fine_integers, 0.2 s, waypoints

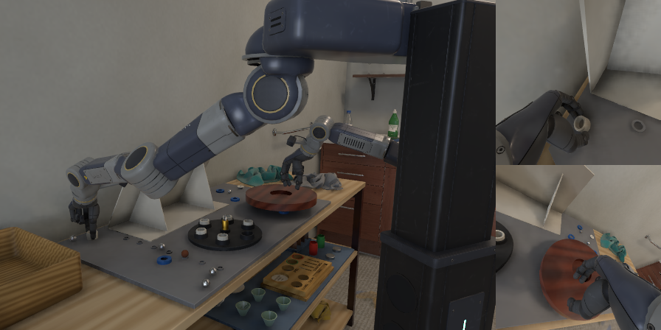R 557 -107 135, 1 1 -100, 98 17 1, 37, tips 15 21 124, 24 73 125, 6 73 125, -10 40 66, -21 39 59. L 615 546 34, 1 0 -100, -100 -9 -1, 33, tips 15 -23 124, 24 -71 125, 7 -71 125, -10 -40 66, -21 -39 59. Base. Camera -508 521 455, 90 -39 -20, -39 -92 1
55699,-10651,13451,-20199,-24053,-150,3699,1515,2101,12408,2392,7288,12514,579,7311,12536,-985,4004,6597,-2147,3946,5921,61523,54564,3376,-23143,21148,-17,3278,1545,-2328,12398,2352,-7106,12515,657,-7107,12510,-993,-4018,6567,-2129,-3898,5917,0,0,0

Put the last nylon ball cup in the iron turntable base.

55666,-10662,13488,-20209,-24083,-97,3694,1529,2171,12409,2389,7294,12512,575,7381,12532,-990,4002,6608,-2143,3971,5921,61470,54565,3407,-23228,21217,3,2503,1546,-2644,12396,2377,-6618,12515,655,-6546,12509,-997,-4024,6610,-2076,-3924,5881,-27,29,4
